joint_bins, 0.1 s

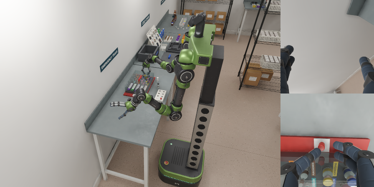R joints 38 29 63 30 -66 128, 593 -553 58, -1 1 -100, -99 -14 1, 25, tips 0 -21 146, 12 20 147, -12 21 146. L joints 25 0 135 -1 -104 -2, 529 430 318, 86 40 -33, -31 -11 -94, 126, tips 0 75 145, 12 -74 147, -12 -74 147. Torso joints 736. Base. Camera -25 1451 1364, 26 -75 -61, -95 -32 -2

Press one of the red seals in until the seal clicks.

128 127 129 128 128 128 51 128 128 128 128 128 128 128 128 128 128 128 128 128 128 128 255 128 128 128 128 128 128 128 128 128 128 128 128 128
